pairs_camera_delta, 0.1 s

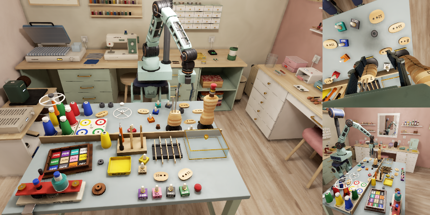R 144 -60 1243, -3 80 60, 100 -2 8, 75. Base. Camera 1683, 3 -82 -57

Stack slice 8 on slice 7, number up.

position x=+43 y=+20 z=+18 rotation rx=-7.8 ry=+1.0 rz=-0.2 | base forward=+0 left=+0 turn_left=+0.0
